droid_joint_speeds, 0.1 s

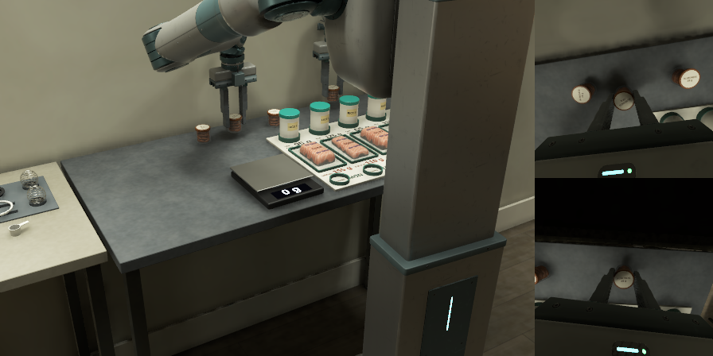R joints 77 23 -104 52 -88 67 -150, 756 -249 60, 0 0 -100, 0 -100 0, 42. L joints 62 20 -78 72 64 -83 56, 679 121 51, 0 0 -100, 9 -100 0, 42. Torso joints 890. Base. Camera -921 709 761, 81 -35 -47, -40 -92 -1

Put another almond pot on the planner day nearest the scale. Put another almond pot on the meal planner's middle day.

[0.31, 0.40, -0.03, 0.99, -0.10, 0.17, 0.57, 0.73, -0.10, 0.17, 0.00, 0.88, -0.09, -0.27, 0.65, 0.73, -0.001, 0.000, 0.000, 0.00]
